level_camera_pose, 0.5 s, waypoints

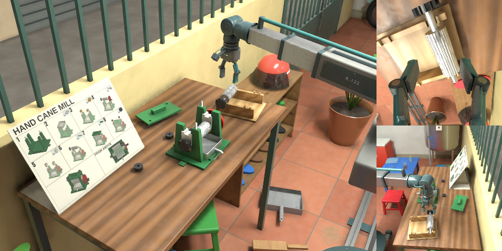R 173 727 1481, 0 100 -1, -72 0 69, 60. Camera 883, 0 55 84, 100 0 0
R543682620500600499428500569060

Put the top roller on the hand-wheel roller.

R548688633500600500409500542063
